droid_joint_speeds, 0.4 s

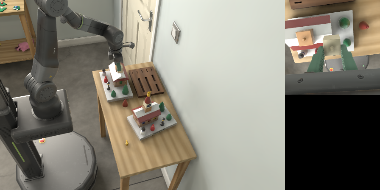R joints -25 26 101 -4 48 30, 477 112 205, 10 -1 -100, -4 -100 1, 31. Torso joints 471. Base. Camera 210 -938 1273, 24 59 -77, 95 -30 7

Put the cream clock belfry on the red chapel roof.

[-0.30, 0.15, -0.19, -0.04, 0.06, 0.23, 0.80, 0.000, 0.000, 0.000, 0.000]
